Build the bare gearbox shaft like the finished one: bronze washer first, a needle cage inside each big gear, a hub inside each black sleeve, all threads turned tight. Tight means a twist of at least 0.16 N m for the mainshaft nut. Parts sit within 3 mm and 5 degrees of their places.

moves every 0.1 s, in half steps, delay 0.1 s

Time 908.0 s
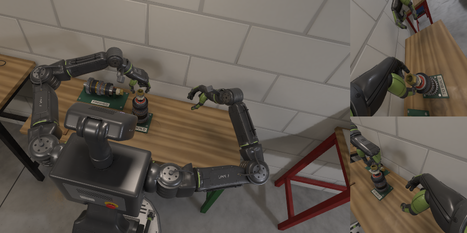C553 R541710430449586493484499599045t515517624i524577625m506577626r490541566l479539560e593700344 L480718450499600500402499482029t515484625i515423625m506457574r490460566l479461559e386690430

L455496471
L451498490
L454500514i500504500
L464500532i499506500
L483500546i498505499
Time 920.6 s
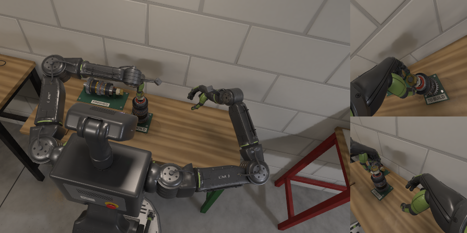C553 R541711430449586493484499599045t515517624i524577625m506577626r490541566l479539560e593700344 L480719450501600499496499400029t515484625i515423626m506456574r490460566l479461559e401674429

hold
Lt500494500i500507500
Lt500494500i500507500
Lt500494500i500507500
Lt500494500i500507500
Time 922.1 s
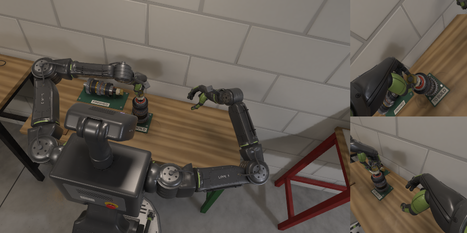C553 R541710430449586493484499599045t515517624i524577625m506577626r490541566l479539560e593700344 L480719450501600499454499411012t515473624i515435625m506456568r490460560l479460554e391678429

L497498496498590498500m500500497r500499498l500500498e469536500
L497498496498590498500
L497498496500588500500t502467486m500499498r499499498l500499498
L497498496500566500500
L497498495498544498500t498468487m500499499r499499499
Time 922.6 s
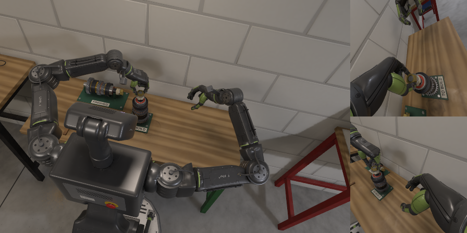C553 R541711430449586493484499599045t515517624i524577625m506577626r490541566l479539560e593700344 L480720451499600499402499478012t520472624i515434625m506456564r490458556l478459551e385688429

L496498493498532500500
L498498492498530500500
L496498493498530500500t495468487r500499500
L496498493498528500500
L496498493500520502500
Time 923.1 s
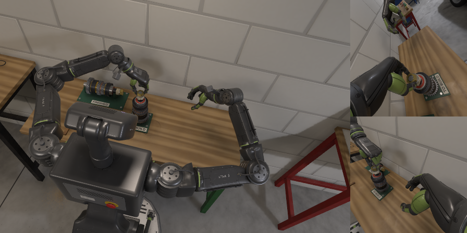C553 R541711430449586493484499599045t515517624i524577625m506577626r490541566l479539560e593700344 L480720451500600499400500506012t521472624i515434625m506455563r490457556l478459551e388693431

Lt493469487i506534484
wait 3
Lt495484495i503519494
Lt501500500i500501500
Lt500502500i500498500
Lt500504500i500497500
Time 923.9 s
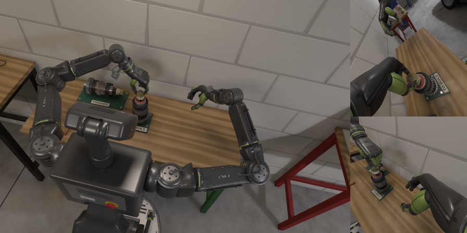C553 R541710430449586493484499599045t515517624i524577625m506577626r490541566l479539560e593700344 L480719451500600500401500512014t521472624i515432626m506455563r490457556l478459551e390693431

Lt498510500i500492500m500501503r500501502l500501501
Lt496511500i501490499m500501506r500500504l501503503
Lt496507500i501493499m500500506r500501503l501502505
Lt496502500i500498500m500500506r500502506
Li500501500m500501505l500500502
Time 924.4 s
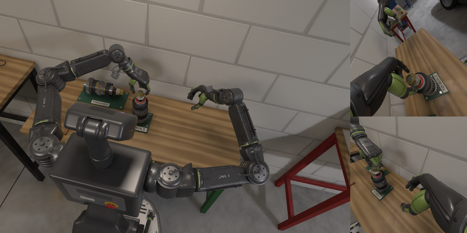C553 R541710430449586493484499599045t515517624i524577625m506577626r490541566l479539560e593700344 L480720450499600499401499513030t517484624i515421625m506456569r490458560l479461555e390693431

Lr500501505l500500502
Li500501500m500500502r500500502
Lr500500502l501500502
hold
Ll500500502
hold
L498488498
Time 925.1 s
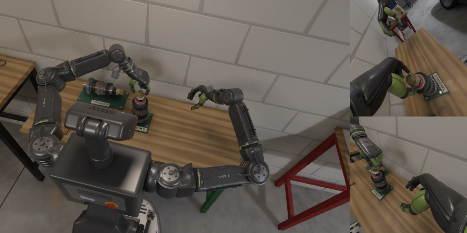C553 R541711430449586493484499599045t515517624i524577625m506577626r490541566l479539560e593700344 L480720450499600499401499513029t515484624i515423625m506456574r490460566l479461559e390693431

L498472498
L492458500498498500500
L484450499498496498500e497472496
L469456500495488497500e476476491
L456470503491478496500
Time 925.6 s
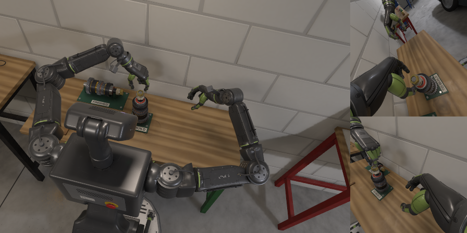C553 R541711430449586493484499599045t515517624i524577625m506577626r490541566l479539560e593700344 L478711450500600498401500510029t515484624i515423625m506456574r490460566l478461559e390689431

L446486505486470493500
L438494505486468493500
L434498506484466493500
L434500506484466493500
L431500504484466493500
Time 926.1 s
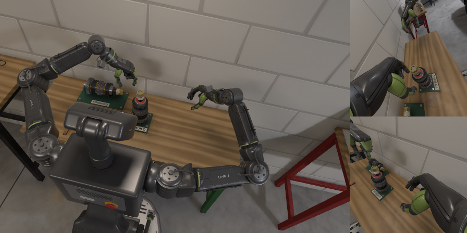C553 R541710430449586493484499599045t515517624i524577625m506577626r490541566l479539560e593700344 L463708452508599486402506481029t515484624i515423625m506456574r490460566l478461559e375690426

L431498504486468493500
L431498504486468493500e438506460
L433500504484466493500e440502455
L433500504484466493500
L431500504486466493500
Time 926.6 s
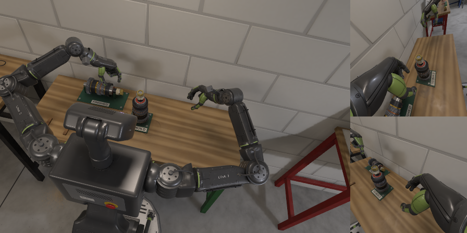C553 R541710430449586493484499599045t515517624i524577625m506577626r490541566l479539560e593700344 L446708452521595477413507451029t515484624i515423625m506456574r490460566l478461559e358693415

L432498506486468493500
L433500504484468493500
L433500504484466493500
L433500504486466493500
L437498503486470493500
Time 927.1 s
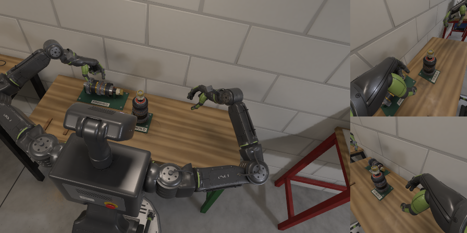C553 R541710430449586493484499599045t515517624i524577625m506577626r490541566l479539560e593700344 L428709454535590473433504426029t515484624i515423625m506456574r490460566l478461559e345695403

L445498501487474495500
L457500501491478496500
L469500500493484497500
L484498499496492499500
L494498499
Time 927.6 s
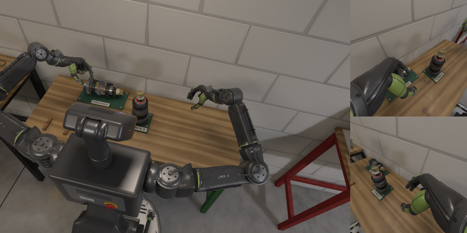C553 R541710430449586493484499599045t515517624i524577625m506577626r490541566l479539560e593700344 L417709455545585473449500414029t515484624i515423625m506456574r490460566l478461559e339697393

hold
hold
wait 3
L504498497
hold
hold
